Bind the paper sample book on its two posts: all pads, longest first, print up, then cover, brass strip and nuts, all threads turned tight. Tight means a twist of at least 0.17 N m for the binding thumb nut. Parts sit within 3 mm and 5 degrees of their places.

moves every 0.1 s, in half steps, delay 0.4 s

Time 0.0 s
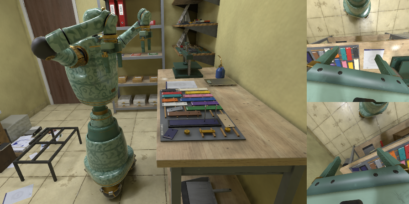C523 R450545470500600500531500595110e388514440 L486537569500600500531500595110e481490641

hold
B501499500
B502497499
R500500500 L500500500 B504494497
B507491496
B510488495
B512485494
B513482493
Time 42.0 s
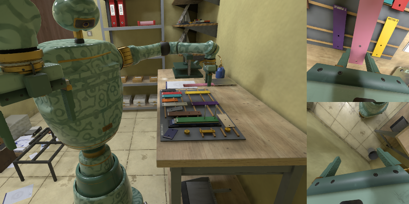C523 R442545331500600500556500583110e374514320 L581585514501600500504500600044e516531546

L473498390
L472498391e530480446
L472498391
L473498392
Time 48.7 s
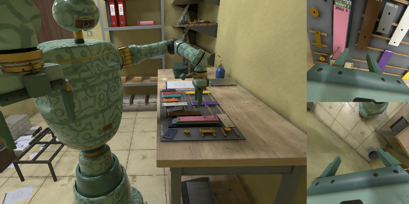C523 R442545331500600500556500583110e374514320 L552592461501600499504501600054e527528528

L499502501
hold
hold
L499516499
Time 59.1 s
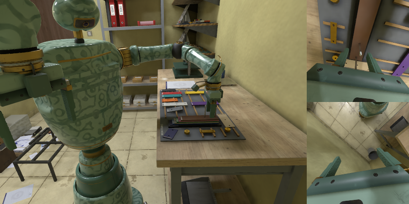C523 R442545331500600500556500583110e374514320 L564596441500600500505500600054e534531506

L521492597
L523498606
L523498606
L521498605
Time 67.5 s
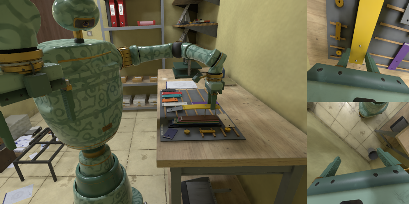C523 R442545331500600500556500583110e374514320 L564588441500600500504500600044e534529507

L500508500
hold
hold
L497500500
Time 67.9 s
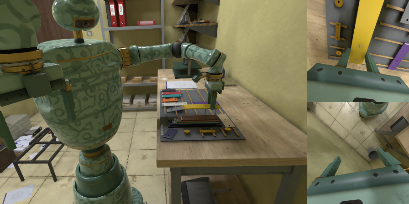C523 R442545331500600500556500583110e374514320 L564588441500600500505500600044e534530507

hold
hold
L499518501
L499538501
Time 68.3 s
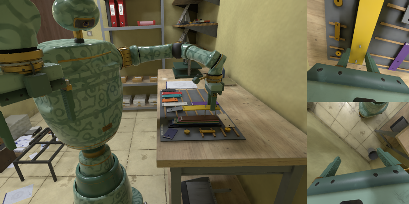C523 R442545331500600500556500583110e374514320 L564589441500600500505500600044e534530507

L500546500
L500544500
L500534500
L499524501
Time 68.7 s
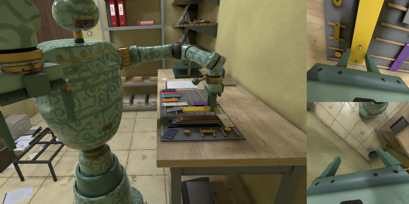C523 R442545331500600500556500583110e374514320 L564592441500600500504500600044e534531507

L499512501
hold
hold
L500500500500500500510
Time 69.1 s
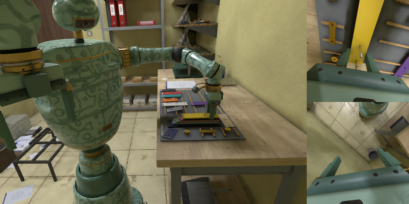C523 R442545331500600500556500583110e374514320 L564600441500600500504500600044e534536506

hold
hold
hold
L497486500
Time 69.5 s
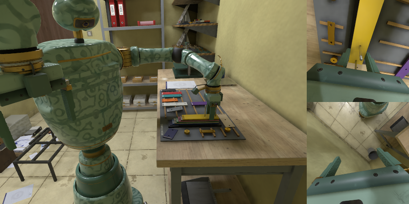C523 R442545331500600500556500583110e374514320 L564602441500600500505500600046e534536506

L497462500
L500438503
L502422504
L507424517
L513442539
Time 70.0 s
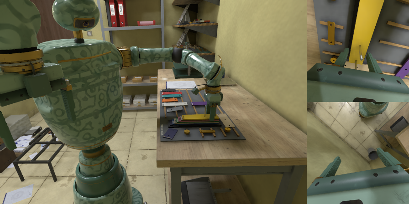C523 R442545331500600500556500583110e374514320 L564601441500600500505500600054e534536506

L523468564
L531488585501498501500
L535496596
L535498602
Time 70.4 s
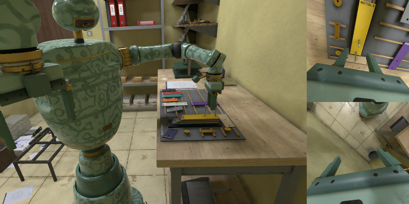C523 R442545331500600500556500583110e374514320 L564586443501600500505500600054e534529508

L534506600500500500500
L533516597
L533534589
L530552581
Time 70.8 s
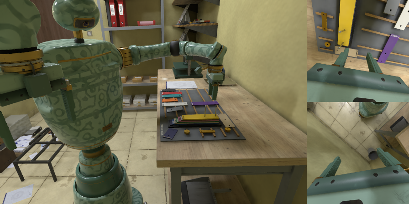C523 R442545331500600500556500583110e374514320 L570582459500600500504500600054e531529519

L524562572
L520564564
L517554550
L512538535
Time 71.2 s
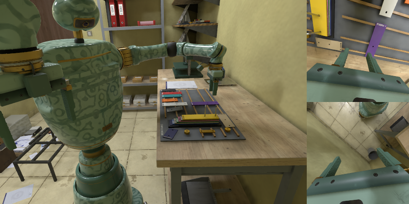C523 R442545331500600500556500583110e374514320 L578586479500600499504501600054e526532530

L507522519
hold
hold
hold
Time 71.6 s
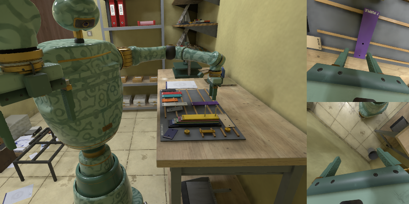C523 R442545331500600500556500583110e374514320 L582599493500600500504500600054e524537534

hold
L499516501
L499532501
L499532501
